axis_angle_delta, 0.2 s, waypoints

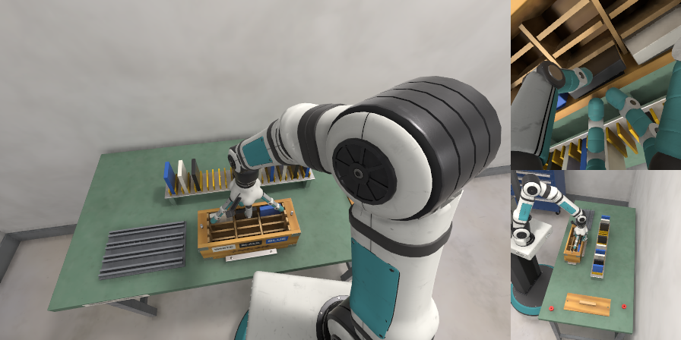R 387 271 143, -2 2 -100, 95 31 -1, 23, tips 0 -20 147, 111 -36 131, 11 16 146, -11 16 146, -111 -36 131. Base. Camera 16 197 826, 61 7 -79, 12 -99 0

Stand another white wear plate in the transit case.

position: 0.0 0.0 0.4; rotation: -0.47 -0.35 -0.81 0.7; gripper: 2.3; thumb: 0.0 0.0 0.0; index: 0.2 -0.1 -0.2; middle: 0.0 0.0 0.0; ring: 0.0 0.0 0.0; little: -0.2 -0.1 -0.1
base: 0.0 0.0 0.0
